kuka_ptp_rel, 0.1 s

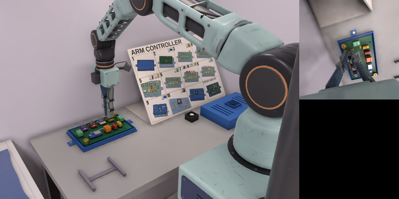R joints -3 67 -7 58 8 55 86, 678 -4 54, 0 1 -100, -100 1 0, 13. Torso joints 407. Base. Camera -209 449 598, 72 -52 -45, -59 -81 -1

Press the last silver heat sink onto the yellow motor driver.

PTP_REL {A1 0.02, A2 0.53, A3 0.00, A4 -0.46, A5 0.02, A6 -0.02, A7 0.01}
GRIP(0.0)
